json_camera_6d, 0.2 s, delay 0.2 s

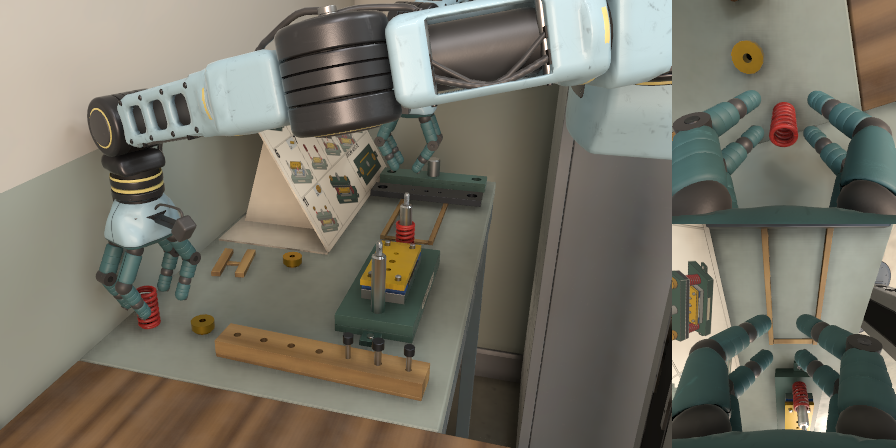R 121 -107 1080, 0 92 40, 96 11 -26, 20, tips 18 -18 131, 19 18 131, -19 18 131, -19 -19 131. L -228 88 804, 1 91 40, -64 32 -70, 39, tips 19 28 131, 19 -27 131, -19 -27 131, -19 27 131. Base. Camera 1273, -1 -92 -40
{"right": {"position": [0.121, -0.107, 1.080], "rotation": [0.287, -0.384, 0.878, 0.958, 0.113, -0.264], "gripper": 0.020, "thumb": [0.018, -0.018, 0.131], "index": [0.019, 0.018, 0.131], "middle": [-0.019, 0.018, 0.131], "ring": [-0.019, -0.019, 0.131]}, "left": {"position": [-0.228, 0.088, 0.804], "rotation": [0.769, 0.248, -0.589, -0.639, 0.318, -0.700], "gripper": 0.039, "thumb": [0.019, 0.028, 0.131], "index": [0.019, -0.027, 0.131], "middle": [-0.019, -0.027, 0.131], "ring": [-0.019, 0.027, 0.131]}, "base": [0.000, 0.000, 0.000]}

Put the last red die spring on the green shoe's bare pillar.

{"right": {"position": [0.121, -0.107, 1.080], "rotation": [0.287, -0.385, 0.877, 0.958, 0.113, -0.264], "gripper": 0.021, "thumb": [0.018, -0.018, 0.131], "index": [0.019, 0.019, 0.131], "middle": [-0.019, 0.018, 0.131], "ring": [-0.019, -0.018, 0.131]}, "left": {"position": [-0.228, 0.091, 0.805], "rotation": [0.769, 0.250, -0.588, -0.639, 0.317, -0.701], "gripper": 0.039, "thumb": [0.019, 0.028, 0.131], "index": [0.019, -0.028, 0.131], "middle": [-0.019, -0.027, 0.131], "ring": [-0.019, 0.028, 0.131]}, "base": [0.000, 0.000, 0.000]}
